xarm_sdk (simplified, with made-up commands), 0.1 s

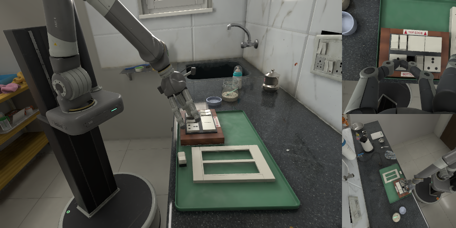R 479 233 70, 37 24 -90, 55 -84 0, 0, tips 0 -11 173, 30 125 157, 0 12 177, -30 124 157. Base. Camera 864 -397 444, -54 70 -46, 82 57 -9
arm.set_servo_cartesian([479.2, 232.6, 70.2, -179.9, -26.0, 33.1])
arm.set_gripper_position(0)
arm.move_thumb(0.0, -10.9, 173.2)
arm.move_index(30.3, 125.1, 156.6)
arm.move_middle(0.0, 11.6, 176.7)
arm.move_ring(-30.3, 124.3, 157.2)
base.move(0.0, 0.0, 0.0)

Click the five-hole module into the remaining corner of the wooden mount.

arm.set_servo_cartesian([481.3, 231.5, 52.4, -180.1, -25.2, 32.9])
arm.move_thumb(0.0, -2.4, 170.1)
arm.move_index(30.3, 117.5, 163.3)
arm.move_middle(0.0, -8.4, 167.7)
arm.move_ring(-30.3, 117.2, 163.3)
base.move(0.1, 0.0, 0.0)
